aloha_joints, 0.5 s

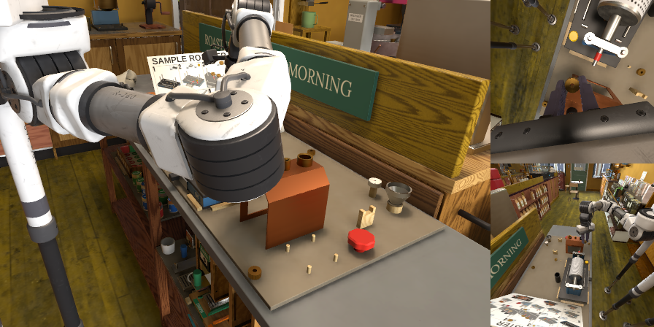R joints 57 90 -73 135 -70 99 -60, 537 71 208, -13 8 -99, 64 77 -2, 23. Torso joints 659. Base. Camera 395 -601 494, 22 86 -46, 97 -24 2
[0.997, 1.568, -1.282, 2.353, -1.222, 1.721, -1.047, 0.21, 0.659, 0.000, 0.000, 0.000]

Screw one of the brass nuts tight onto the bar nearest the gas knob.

[0.762, 1.585, -1.355, 2.311, -1.207, 1.672, -1.313, 0.00, 0.663, 0.000, 0.000, 0.000]
